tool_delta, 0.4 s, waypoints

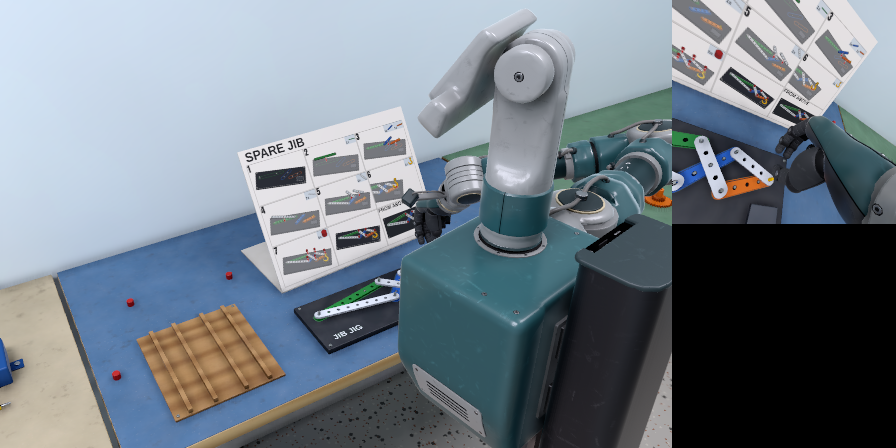R 178 737 1108, 0 100 0, -30 0 95, 15, tips 15 32 124, 24 62 125, 6 62 125, -10 41 65, -21 39 59. Base. Camera 1615, -1 53 85, 100 2 0

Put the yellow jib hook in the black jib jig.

R439535499501500457498t500501500i500499500m500499500r500500500l500500500 B500500500
